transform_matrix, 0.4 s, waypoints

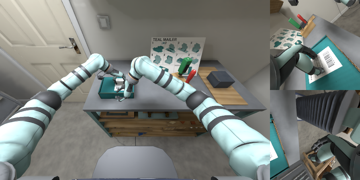R 410 94 152, 25 78 -58, -87 -8 -48, 17, tips 13 24 104, 18 54 105, 3 55 105. L 556 106 87, 1 0 -100, -19 98 0, 40, tips 12 -13 105, 18 -65 105, 3 -67 106. Base. Head 0 46. Camera 117 1 547, 63 0 -78, 0 -100 0
right matrix: 0.426 -0.871 0.245 0.410 -0.621 -0.084 0.780 0.094 -0.658 -0.485 -0.576 0.152; gripper: 0.017; thumb: 0.013 0.024 0.104; index: 0.018 0.054 0.105; middle: 0.003 0.055 0.105
left matrix: -0.982 -0.186 0.007 0.556 -0.187 0.982 -0.003 0.106 -0.007 -0.004 -1.000 0.087; gripper: 0.040; thumb: 0.012 -0.013 0.105; index: 0.018 -0.065 0.105; middle: 0.003 -0.067 0.106
base: 0.000 0.000 0.000
head: 0.001 0.803

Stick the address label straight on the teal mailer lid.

right matrix: 0.426 -0.871 0.245 0.411 -0.621 -0.084 0.780 0.094 -0.659 -0.484 -0.576 0.151; gripper: 0.018; thumb: 0.013 0.025 0.104; index: 0.018 0.055 0.105
left matrix: -0.983 -0.185 0.000 0.550 -0.185 0.983 -0.005 0.106 0.001 -0.005 -1.000 0.085; index: 0.018 -0.066 0.105; middle: 0.003 -0.066 0.105
head: 0.003 0.803
